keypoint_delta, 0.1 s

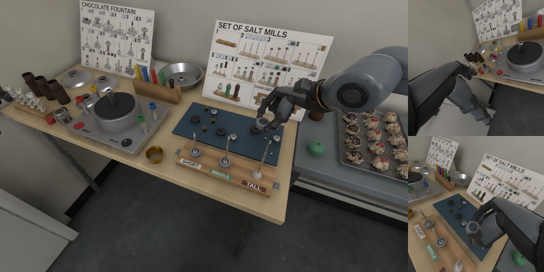R 162 355 364, -40 92 -4, -3 3 100, 18, tips 17 22 124, 25 68 125, 6 45 65, -13 42 58. L -452 284 315, -1 100 1, 47 1 -88, 96, tips 17 13 122, 29 -106 123, 6 -107 125, -18 -107 121. Base. Head 0 49. Camera 1391, 0 75 66, 100 0 0

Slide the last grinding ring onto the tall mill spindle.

R500465467501501509499500478t501510498i499491497m500500500r500500500 L500500500 B500500500
